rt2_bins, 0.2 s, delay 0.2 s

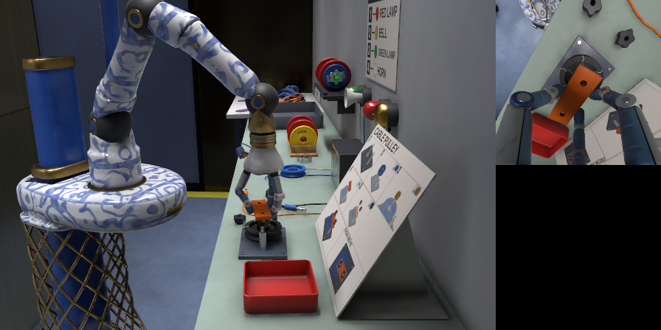R 517 23 944, 0 0 -100, 80 60 0, 40, tips 0 -33 147, 20 15 146, -22 15 146. Base. Camera 1038 -883 1345, -51 82 -27, 85 52 -3

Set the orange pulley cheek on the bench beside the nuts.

0 108 150 129 128 127 206 210 128 128 128 129 127 128 128 128 128 128 128 128
